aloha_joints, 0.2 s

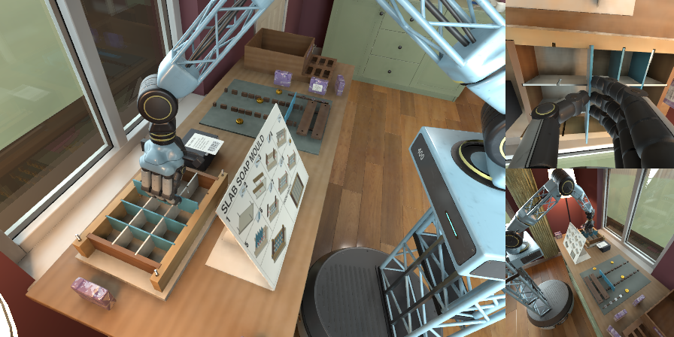R joints 20 53 29 91 -26 40 -57, 801 32 110, 3 12 -99, 25 96 12, 0, tips 0 -12 175, 30 9 178, 0 9 177, -30 9 178. Torso joints 603. Base. Camera 549 500 726, 4 -70 -72, -99 -12 6
[0.343, 0.933, 0.509, 1.593, -0.451, 0.704, -0.993, 0.00, 0.000, -0.012, 0.175, 0.030, 0.009, 0.178, 0.000, 0.009, 0.177, -0.030, 0.009, 0.178, 0.603, 0.000, 0.000, 0.000]

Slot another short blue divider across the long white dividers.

[0.340, 0.940, 0.505, 1.593, -0.455, 0.696, -0.991, 0.00, 0.000, 0.012, 0.162, 0.030, -0.005, 0.171, 0.000, -0.004, 0.171, -0.030, -0.006, 0.171, 0.603, 0.000, 0.000, 0.000]
